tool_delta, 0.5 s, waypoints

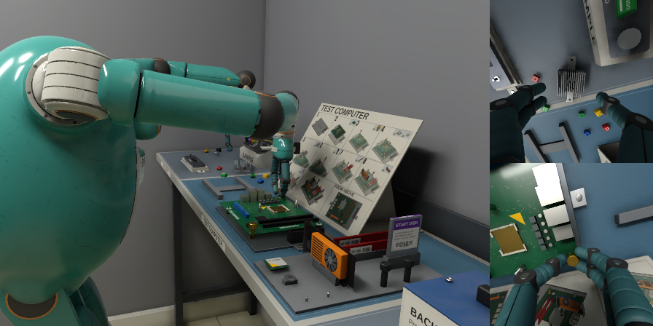R 106 331 1086, 0 100 -1, -15 1 99, 10, tips 0 -14 146, 12 13 147, -12 12 147. L 0 285 1455, -1 100 1, 100 1 2, 75, tips 0 47 145, 12 -46 146, -12 -46 147. Base. Camera 1223, 0 23 97, 100 -2 0

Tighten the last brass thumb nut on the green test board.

R498501500500500397513t500493499i500506500m500507500 L500500500500500500501t500500500i500501500m500500500 B500500500
